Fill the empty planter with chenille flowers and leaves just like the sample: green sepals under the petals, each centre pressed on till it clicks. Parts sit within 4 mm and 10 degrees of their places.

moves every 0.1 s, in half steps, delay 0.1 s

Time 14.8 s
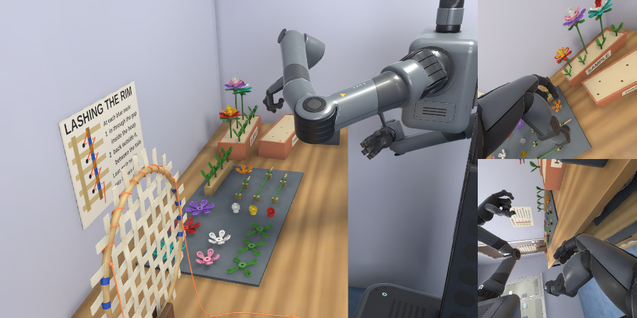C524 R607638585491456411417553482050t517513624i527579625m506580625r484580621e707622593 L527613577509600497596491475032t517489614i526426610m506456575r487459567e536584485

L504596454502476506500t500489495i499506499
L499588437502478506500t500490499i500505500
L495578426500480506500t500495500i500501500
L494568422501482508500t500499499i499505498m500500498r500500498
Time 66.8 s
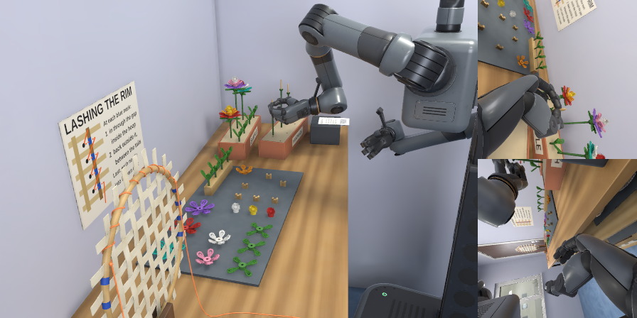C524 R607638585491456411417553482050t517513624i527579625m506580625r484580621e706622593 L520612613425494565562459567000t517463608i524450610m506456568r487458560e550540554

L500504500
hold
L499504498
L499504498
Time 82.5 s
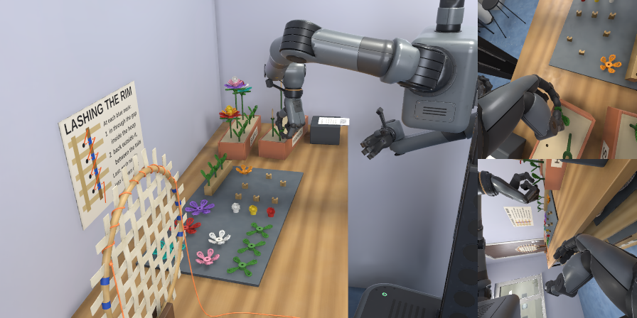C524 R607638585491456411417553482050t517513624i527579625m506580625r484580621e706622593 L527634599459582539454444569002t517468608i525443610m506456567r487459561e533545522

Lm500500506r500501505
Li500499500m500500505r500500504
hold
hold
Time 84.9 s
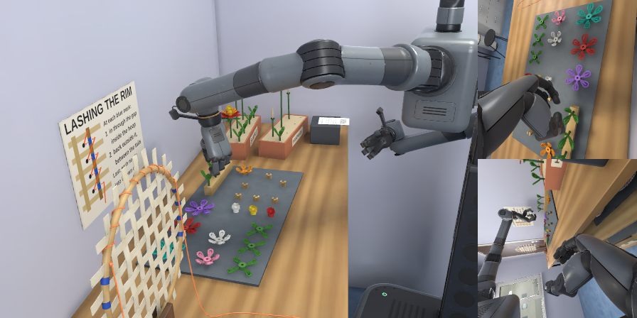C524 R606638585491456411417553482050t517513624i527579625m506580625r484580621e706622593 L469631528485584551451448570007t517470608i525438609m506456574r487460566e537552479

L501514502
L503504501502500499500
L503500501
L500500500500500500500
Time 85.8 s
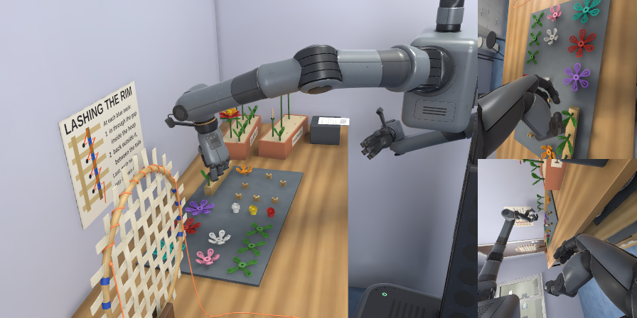C524 R607638585491456411417553482050t517513624i527579625m506580625r484580621e706622593 L470633528488584553451448570007t517470608i525438609m506456574r487460566e536553479

L501508502
L500516506500502500500
L499520511
L497518511
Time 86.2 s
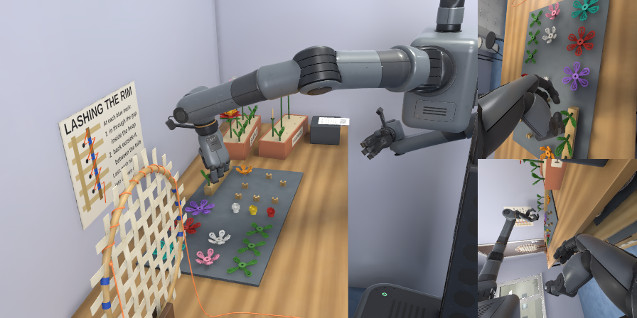C524 R607638585491456411417553482050t517513624i527579625m506580625r484580621e706622593 L470635529488584553452448571007t517470608i525438609m506456574r487460566e536554480

L497518509498500501500
L499516509
L498512507
L497508505
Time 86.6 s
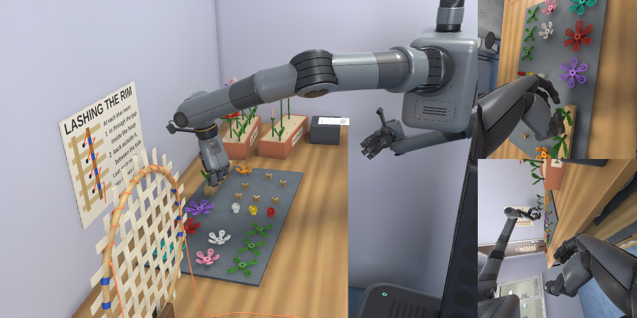C524 R607638585491456411417553482050t517513624i527579625m506580625r484580621e706622593 L469639531488584552452449571007t517470608i525438609m506456574r487460566e534557483

hold
L501500502
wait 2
Lt501497500i500503500
Lt500494500i499506500
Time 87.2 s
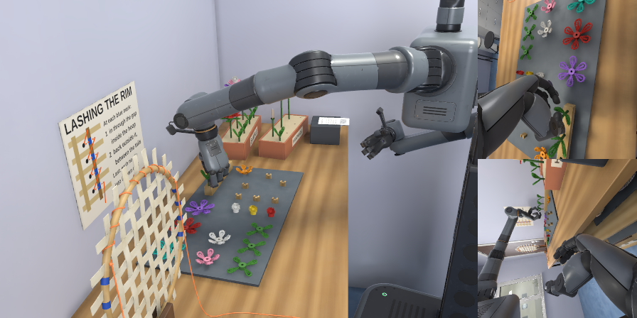C524 R607638585491456411417553482050t517513624i527579625m506580625r484580621e706622593 L469640532488584552452449571006t517470608i525438609m506456574r487460566e534557483

hold
Li500506500
Lt500498500i499506499
Lt500498500i499506500
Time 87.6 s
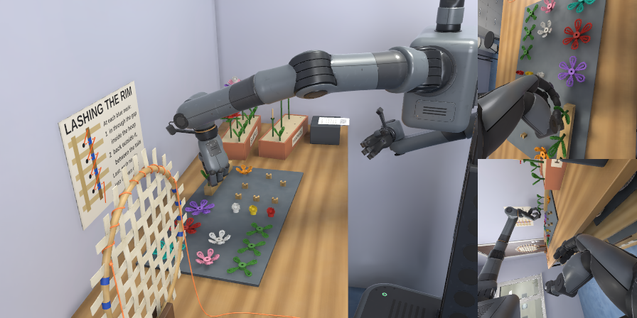C524 R607638585491456411417553482050t517513624i527579625m506580625r484580621e706622593 L469640532488584552452449571000t517465608i525445610m506456574r487460566e534557483

Lt500497500
Lt501499498i500501498
Lt501498498i500502497m500500497r500500497
hold
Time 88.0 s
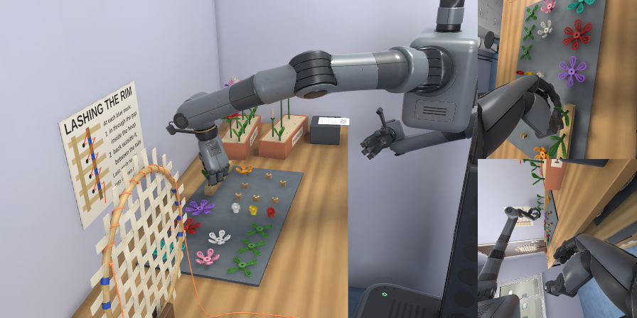C524 R607638585491456411417553482050t517513624i527579625m506580625r484580621e706622593 L469640532488584552452449571000t517464607i524447609m506456574r487460566e534557483

Lt501496499i500504499m500500497r500500497
Lm500500497r500500497
hold
L500498500i500504498m500500497r500499498
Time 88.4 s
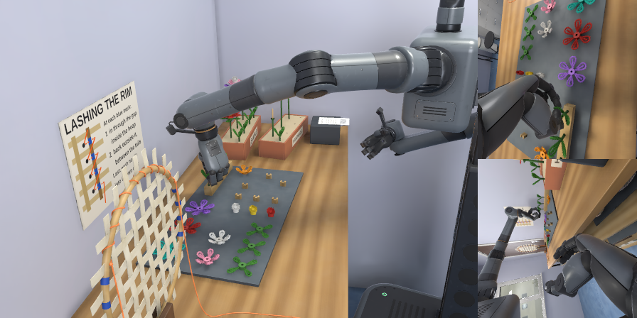C524 R607638585491456411417553482050t517513624i527579625m506580625r484580621e706622593 L469640532488584552452449571000t517464608i524448610m506456570r487460562e534557483

L500490500
L500476500
L500460500e502476499
L503448501499500498500
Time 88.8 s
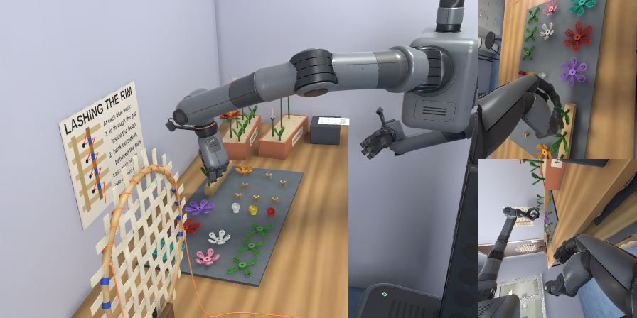C524 R606638585491456411417553482050t517513624i527579625m506580625r484580621e706622593 L469636532488584552452449571000t517464608i524448610m506456568r487459561e534556483

L510432505498496494500
L518418511496492493500
L531410526494492494500
L546408540493492492500
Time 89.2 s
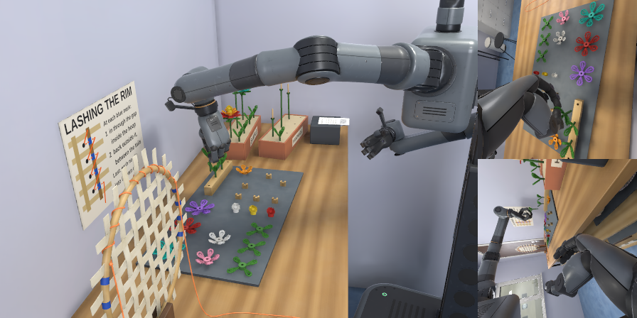C524 R606638585491456411417553482050t517513624i527579625m506580625r484580621e706622593 L472620533489586550448452570000t517464608i524448609m506456568r487459561e536549482

L558416555496494493500
L564426568496496495500
L566440575496498495500
L570452580498498494500e500474525
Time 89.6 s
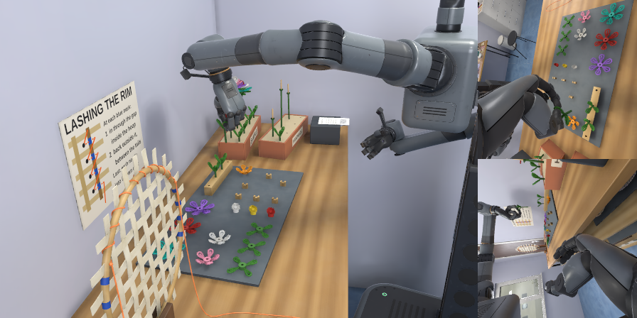C524 R607638585491456411417553482050t517513624i527579625m506580625r484580621e706622593 L485603546490588546443457570000t517464608i524448609m506456568r487459561e538541482

L571462584e497476530
L573470588499500496500e495484535
L573480590e493488542
L571488590501502497500e493490549
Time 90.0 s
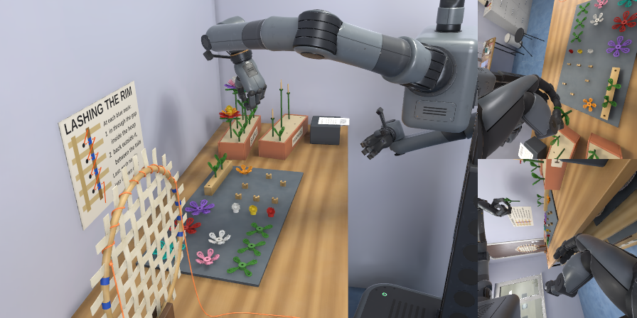C524 R607638585491456411417553482050t517513624i527579625m506580625r484580621e706622593 L502595567492589545441459570000t517464608i524448609m506456568r487459561e537536491

L570498593502504499500e492494553
L570508593e492496559
L569518591503504501500
L567526590503506501500
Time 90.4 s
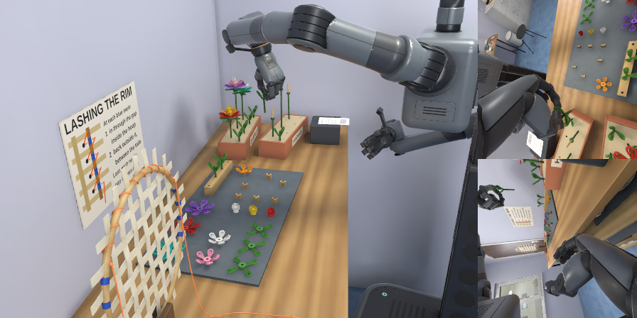C524 R607638585491456411417553482050t517513624i527579625m506580625r484580621e706622593 L518596588493589546443459571000t517464608i524448609m506456568r487459561e535535504

L562538589505508503500
L557548587505510503500
L553560580506512504500
L545570574508512506500
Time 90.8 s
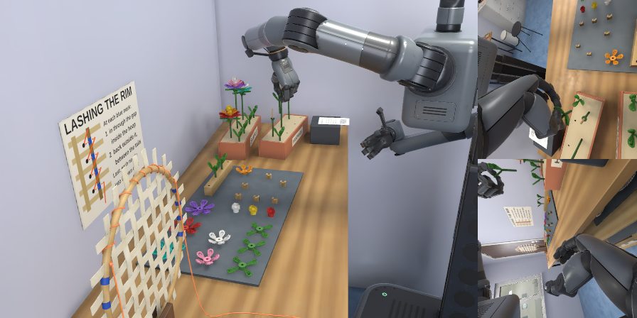C524 R607638585491456411417553482050t517513624i527579625m506580625r484580621e706622593 L531607607494587548450456574000t517464608i524448609m506456568r487459561e534539520

L533572557508512506500e504526551
L519566538506512506500
L509550520506510506500
L503536510506506504500
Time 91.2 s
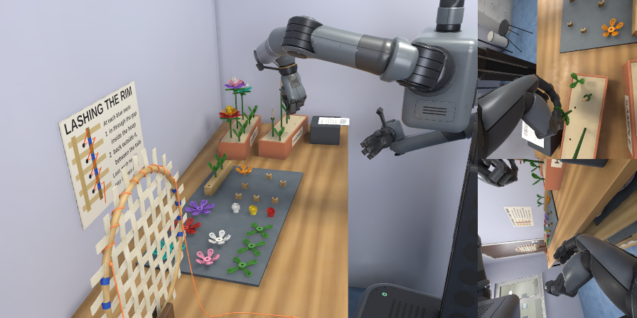C524 R607638585491456411417553482050t517513624i527579625m506580625r484580621e706622593 L536621617495585553458450576000t517464608i524448609m506456568r487459561e535545530

L501518502503504503500
hold
L500498500500500500500
hold
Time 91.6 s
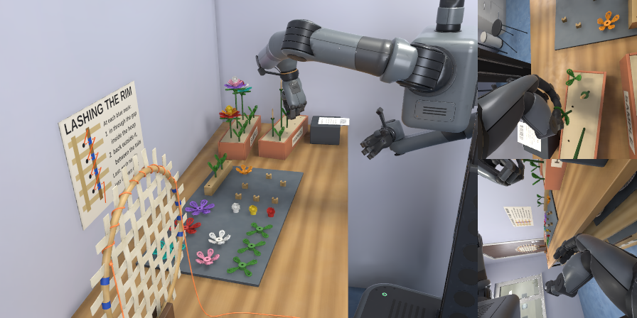C524 R607638585491456411417553482050t517513624i527579625m506580625r484580621e706622593 L536623617494584554460449576000t517464608i524448609m506456568r487459561e534546530

hold
hold
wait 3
L498504501493496498500
L498508501486492496500
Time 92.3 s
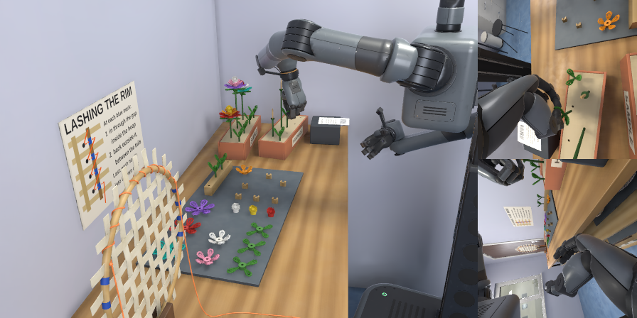C524 R607638585491456411417553482050t517513624i527579625m506580625r484580621e706622593 L536623617494584553459449576000t517464608i524448609m506456568r487459561e534546530

L499510503486492496500
L499510503491496497500t500497499m500500499r500500499
L500508500496498499500
hold
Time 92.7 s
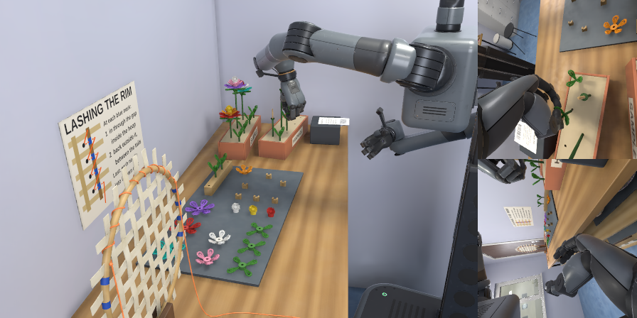C524 R607638585491456411417553482050t517513624i527579625m506580625r484580621e706622593 L535625618494589545454457578000t517464608i524448609m506456567r487459560e536548535

hold
hold
hold
hold
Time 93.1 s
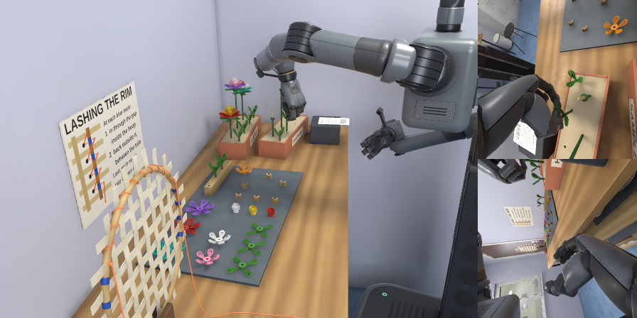C524 R607638585491456411417553482050t517513624i527579625m506580625r484580621e706622593 L536625617494589545455457578000t516464608i524448609m506456567r487459560e536548535

L499502498
L499504498
L500506500
hold
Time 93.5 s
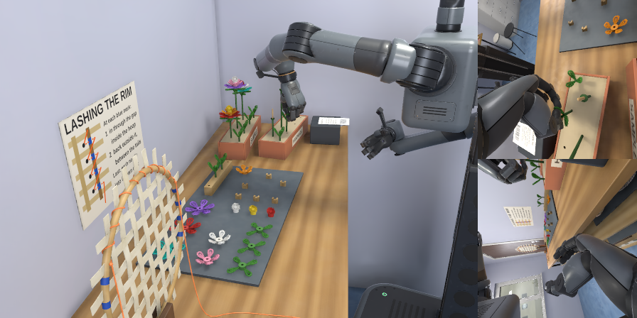C524 R607638585491456411417553482050t517513624i527579625m506580625r484580621e706622593 L535626617494589545455457578000t516464608i524448609m506456567r487459560e536548535

L500504500
L500504500
L502506499
L500506500
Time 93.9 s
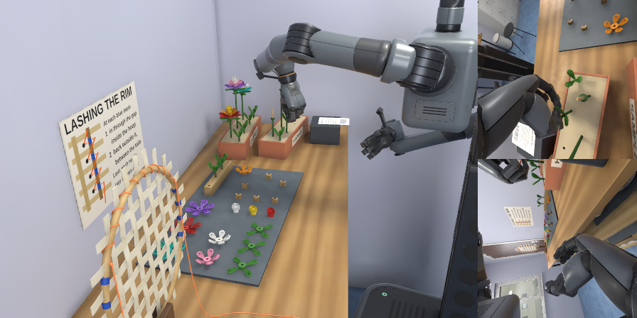C524 R607638585491456411417553482050t517513624i527579625m506580625r484580621e706622593 L536627617494589545455457578000t516464608i524448609m506456567r487459560e536549535

L500508500
L500508500
L500508500
L500510500
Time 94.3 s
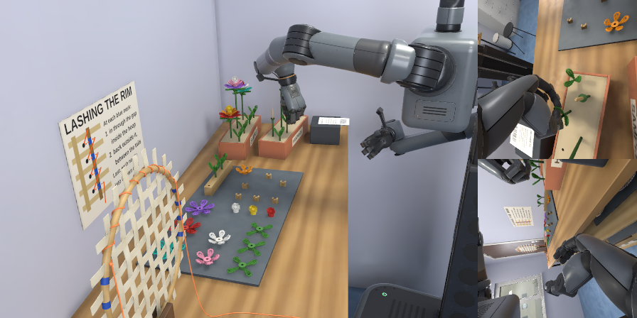C524 R607638585491456411417553482050t517513624i527579625m506580625r484580621e706622593 L535629618494589545455457578000t516464608i524448609m506456567r487459560e536550536

L500510500
L500508500
L500508500
L502510499
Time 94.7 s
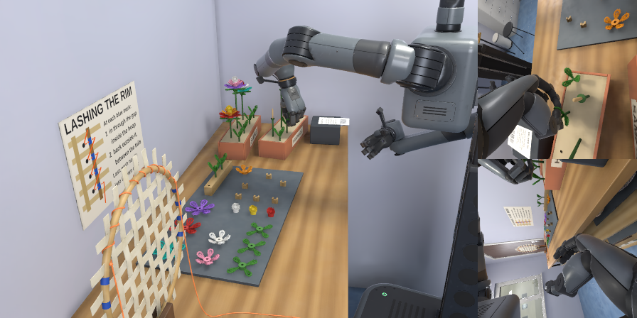C524 R607638585491456411417553482050t517513624i527579625m506580625r484580621e706622593 L535631618494589545455457578000t516464608i524448609m506456567r487459560e536550536

L502510499
L500510500
L500508500
L500506500
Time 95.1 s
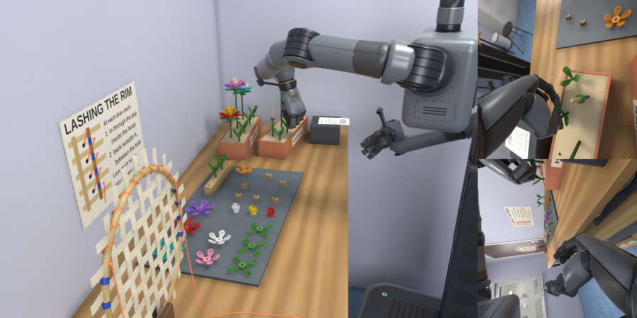C524 R607638585491456411417553482050t517513624i527579625m506580625r484580621e706622593 L536633617494589545455457578000t516464608i524448609m506456567r487459560e536552536

hold
hold
L500500500
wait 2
Lt501498500i500502499
Lt500500499i500501500
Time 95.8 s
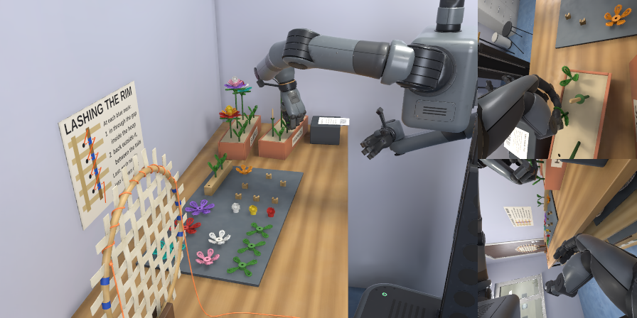C524 R607638585491456411417553482050t517513624i527579625m506580625r484580621e706622593 L536634617494589545455457578000t516464608i524448609m506456567r487459560e536552536

Lt500501500i500499500
Lt500502500i500498500
Lt500502500i500497500
Lt500503500i500497500
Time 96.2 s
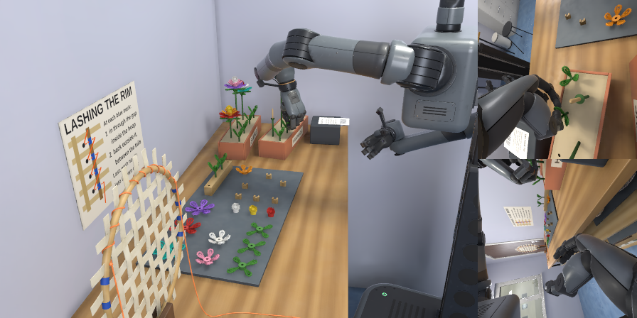C524 R607638585491456411417553482050t517513624i527579625m506580625r484580621e706622593 L536634617494589545455457578000t516465608i524447610m506456567r487459560e536552536

Lt500507500i501491499m500500503r500501503
Lt501504500m500500505r500501505
Lt501502500m500500506r500501505
Lm500500505r500500504
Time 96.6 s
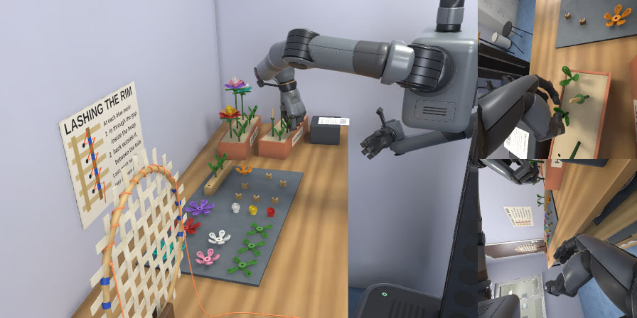C524 R607638585491456411417553482050t517513624i527579625m506580625r484580621e706622593 L536634617494589545455457578007t517471608i525438609m506456572r487460564e536552536

hold
hold
L501482489
L502464480500498500500
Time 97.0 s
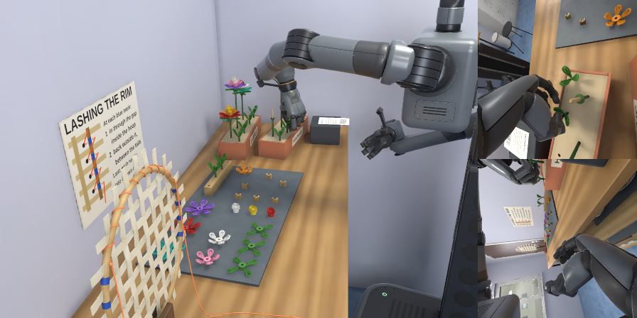C524 R607638585491456411417553482050t517513624i527579625m506580625r484580621e706622593 L536632617494589545455457578007t517470608i525437609m506456574r487460566e535551535

L505464482504486501500
L507472483509472501500
L502474480513460502500
L496476476516452503500
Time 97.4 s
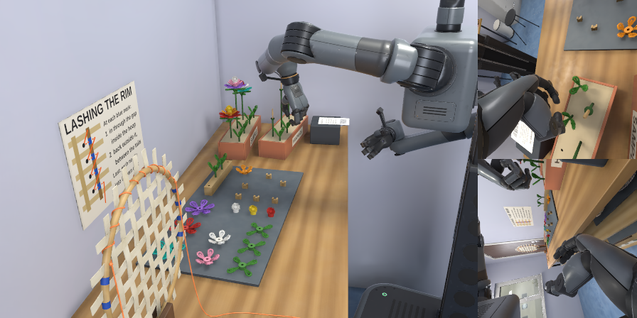C524 R607638585491456411417553482050t517513624i527579625m506580625r484580621e706622593 L536626613486587548444453568007t517470608i525437609m506456574r487460566e534547529

L490478470517448501500
L483482466516448499500e497474434
L473486461516448499500
L465490457515448500500
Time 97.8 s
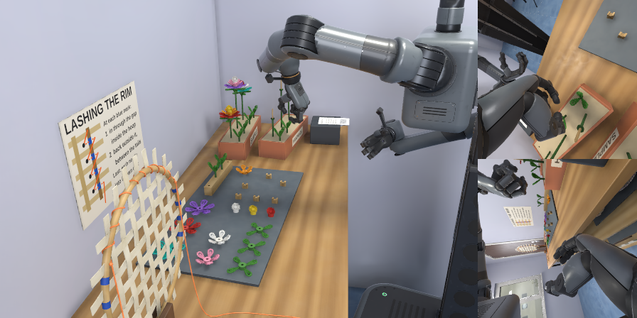C524 R607638585491456411417553482050t517513624i527579625m506580625r484580621e706622593 L532621605463579549422445530007t517470608i525437609m506456574r487460566e533540511

L455494452514448498500
L447498448513450496500
L440504444513448496500
L435508441511448496500
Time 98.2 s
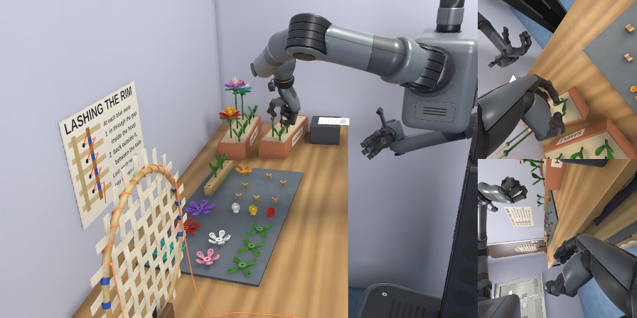C524 R607638585491456411417553482050t517513624i527579625m506580625r484580621e706622593 L520620593447575539417445491007t517470608i525437609m506456574r487460566e534539496

L428510439511448494500
L424516440508448493500
L420520442509448495500
L416524443507446496500
